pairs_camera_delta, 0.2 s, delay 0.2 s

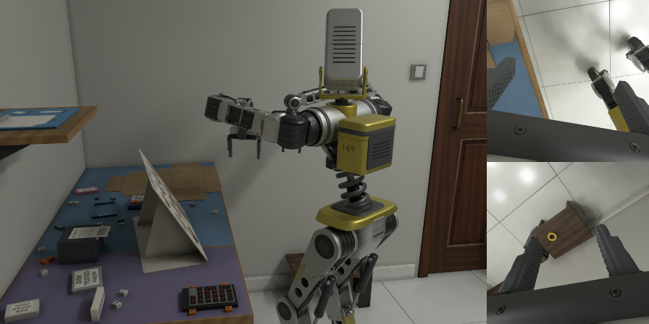R 209 -54 1957, 1 96 29, -97 -7 25, 60. L 4 -29 1884, 1 96 29, 97 7 -24, 110. Base. Camera 685, -1 -96 -29

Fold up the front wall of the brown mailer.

R: position x=-1 y=+0 z=+1 rotation rx=-0.1 ry=+0.0 rz=-0.1 | L: position x=+0 y=+0 z=+1 rotation rx=-0.2 ry=+0.1 rz=-0.2 | base forward=+99 left=+0 turn_left=+0.0
